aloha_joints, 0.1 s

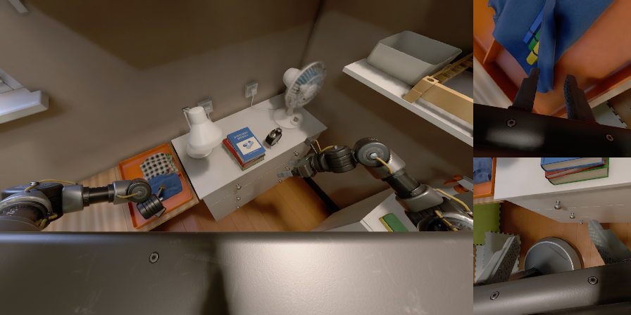R joints 22 47 -30 118 -69 -17 84, 433 -209 249, 23 60 -76, 69 -65 -30, 90. L joints 37 49 -93 104 -61 -68 109, 329 409 56, 24 40 -88, -45 -76 -47, 33. Torso joints 943. Base. Head 0 58. Camera 119 0 844, 53 0 -85, 0 -100 0
[0.653, 0.853, -1.621, 1.807, -1.067, -1.190, 1.898, 0.30, 0.381, 0.826, -0.520, 2.058, -1.209, -0.295, 1.473, 0.82, 0.943, 0.000, 0.000, 0.000, 0.000, 1.013]

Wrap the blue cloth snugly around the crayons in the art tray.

[0.660, 0.823, -1.672, 1.742, -1.013, -1.227, 1.884, 0.30, 0.381, 0.826, -0.520, 2.059, -1.209, -0.295, 1.473, 0.82, 0.943, 0.000, 0.000, 0.000, 0.000, 1.013]
